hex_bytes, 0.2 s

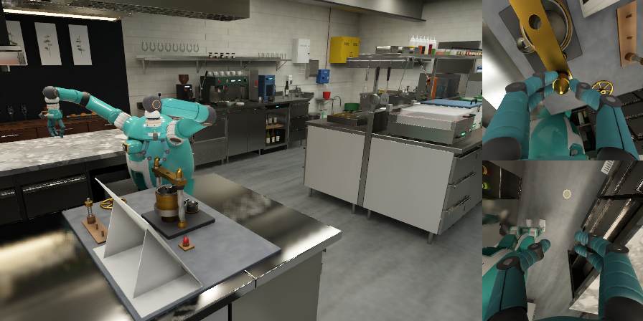R -1046 401 1783, 0 100 1, -90 0 43, 37, tips 0 -28 145, 12 26 147, -12 27 147. L -349 392 1260, 0 100 1, -97 0 -25, 16, tips 0 17 144, 12 -15 146, -12 -17 146. Base. Camera 658, 0 30 95, 100 0 0

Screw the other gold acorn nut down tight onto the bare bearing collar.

800800800800800800B338008008008008008008008008007FB809803801811CF5FE5800800800800800800800800800800800800
